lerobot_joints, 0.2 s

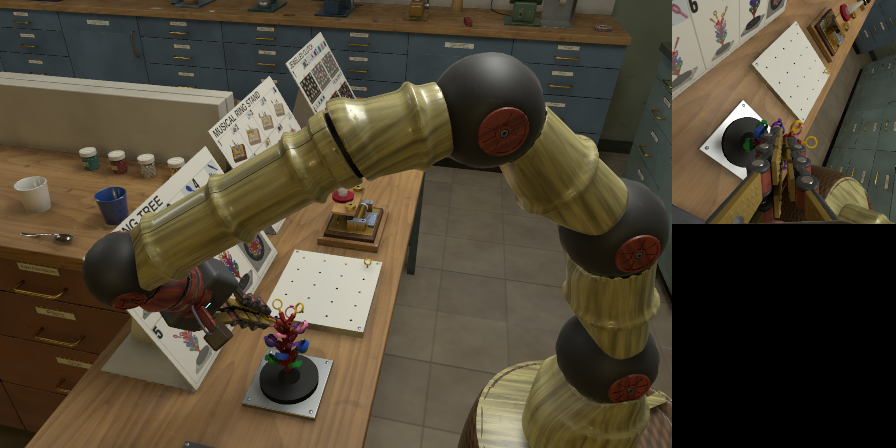R joints -19 14 25 80 -31 92 69, 539 25 1032, -26 -63 -73, -58 -50 64, 3. Torso joints 111. Base. Camera 281 589 1594, 19 -81 -55, -97 -23 0
{"j1.pos": -18.9, "j2.pos": 14.4, "j3.pos": 24.8, "j4.pos": 80.3, "j5.pos": -30.6, "j6.pos": 91.8, "j7.pos": 69.4, "grip.pos": 2, "t1.pos": 111.4, "forward.pos": 0.0, "left.pos": 0.0, "turn_left.pos": 0.0}

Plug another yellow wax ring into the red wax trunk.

{"j1.pos": -18.7, "j2.pos": 14.2, "j3.pos": 25.0, "j4.pos": 80.7, "j5.pos": -30.7, "j6.pos": 91.3, "j7.pos": 69.6, "grip.pos": 0, "t1.pos": 111.4, "forward.pos": -0.1, "left.pos": 0.0, "turn_left.pos": 0.0}
